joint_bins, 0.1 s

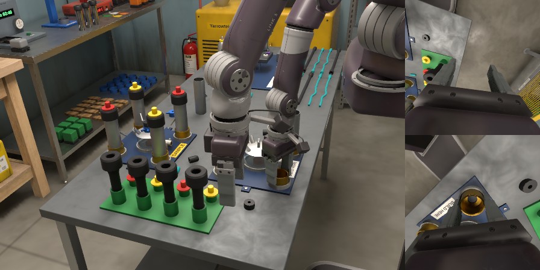R joints -55 56 38 70 0 16 83, 284 138 36, 0 0 -100, 47 88 0, 51. L joints 49 15 48 85 0 33 -43, 305 472 230, 0 0 -100, -11 99 0, 74. Torso joints 864. Base. Camera 102 1049 681, 36 -80 -48, -92 -38 -6

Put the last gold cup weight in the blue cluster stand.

128 128 128 128 128 128 128 175 128 128 128 128 128 128 128 201 128 128 128 128
